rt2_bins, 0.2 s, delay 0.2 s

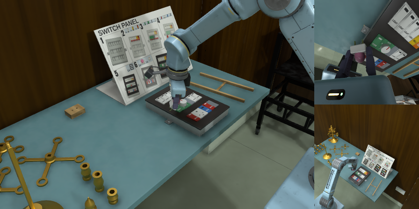R 587 99 918, 3 6 -100, 71 -70 -1, 32. Camera 52 750 1475, 57 -60 -57, -73 -69 0

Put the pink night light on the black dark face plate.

0 111 108 129 110 161 80 178
